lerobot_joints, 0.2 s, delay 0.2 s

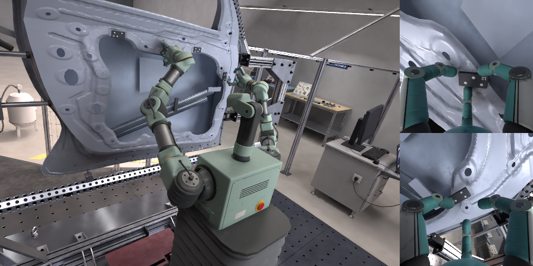R joints 76 54 -12 90 71 -73 88, 630 -502 1538, 100 0 7, -4 -87 50, 47, tips 0 -32 132, 27 15 132, -27 16 132. L joints 112 -3 -50 60 43 -79 50, 702 -58 1648, 98 -19 4, 10 28 -96, 43, tips 0 31 132, 24 -14 132, -28 -13 132. Torso joints 473. Base. Camera -467 632 1775, 70 -60 -38, -59 -79 15
{"right_j1.pos": 76.4, "right_j2.pos": 54.0, "right_j3.pos": -12.1, "right_j4.pos": 89.9, "right_j5.pos": 71.1, "right_j6.pos": -73.3, "right_j7.pos": 88.3, "right_grip.pos": 33, "right_thumb_x.pos": 0.0, "right_thumb_y.pos": -31.9, "right_thumb_z.pos": 132.5, "right_index_x.pos": 26.8, "right_index_y.pos": 15.5, "right_index_z.pos": 132.2, "right_middle_x.pos": -27.2, "right_middle_y.pos": 16.2, "right_middle_z.pos": 132.3, "left_j1.pos": 111.5, "left_j2.pos": -3.5, "left_j3.pos": -50.3, "left_j4.pos": 59.7, "left_j5.pos": 43.2, "left_j6.pos": -79.5, "left_j7.pos": 49.5, "left_grip.pos": 31, "left_thumb_x.pos": 0.0, "left_thumb_y.pos": 31.1, "left_thumb_z.pos": 131.8, "left_index_x.pos": 23.8, "left_index_y.pos": -13.6, "left_index_z.pos": 131.7, "left_middle_x.pos": -27.7, "left_middle_y.pos": -12.9, "left_middle_z.pos": 132.3, "t1.pos": 473.3, "forward.pos": 0.0, "left.pos": 0.0, "turn_left.pos": 0.0}

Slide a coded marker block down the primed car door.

{"right_j1.pos": 76.4, "right_j2.pos": 54.0, "right_j3.pos": -12.1, "right_j4.pos": 89.8, "right_j5.pos": 71.1, "right_j6.pos": -73.2, "right_j7.pos": 88.3, "right_grip.pos": 33, "right_thumb_x.pos": 0.0, "right_thumb_y.pos": -32.0, "right_thumb_z.pos": 132.5, "right_index_x.pos": 27.1, "right_index_y.pos": 15.1, "right_index_z.pos": 132.3, "right_middle_x.pos": -27.3, "right_middle_y.pos": 16.2, "right_middle_z.pos": 132.2, "left_j1.pos": 113.4, "left_j2.pos": -2.7, "left_j3.pos": -52.7, "left_j4.pos": 58.2, "left_j5.pos": 48.8, "left_j6.pos": -79.3, "left_j7.pos": 35.5, "left_grip.pos": 34, "left_thumb_x.pos": 0.0, "left_thumb_y.pos": 32.0, "left_thumb_z.pos": 132.8, "left_index_x.pos": 26.0, "left_index_y.pos": -15.2, "left_index_z.pos": 132.2, "left_middle_x.pos": -29.4, "left_middle_y.pos": -17.6, "left_middle_z.pos": 133.5, "t1.pos": 473.3, "forward.pos": 0.0, "left.pos": 0.0, "turn_left.pos": 0.0}
